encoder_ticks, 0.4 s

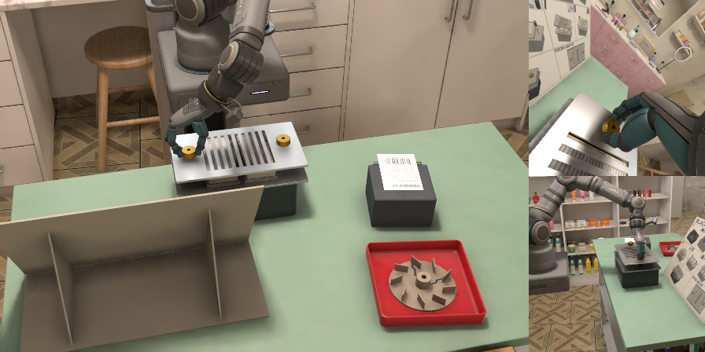R joints -43 40 -55 96 -5 64 101, 476 -92 919, 0 -1 -100, -24 -97 0, 20, tips 12 22 104, 20 55 105, 6 55 105. Torso joints 512. Base. Camera 1567 -180 1748, -75 16 -64, 22 98 0
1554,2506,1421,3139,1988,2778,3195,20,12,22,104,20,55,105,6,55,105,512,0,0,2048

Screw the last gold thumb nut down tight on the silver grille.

1585,2544,1424,3083,2029,2856,3248,5,16,54,91,17,39,99,5,40,98,513,0,0,2048
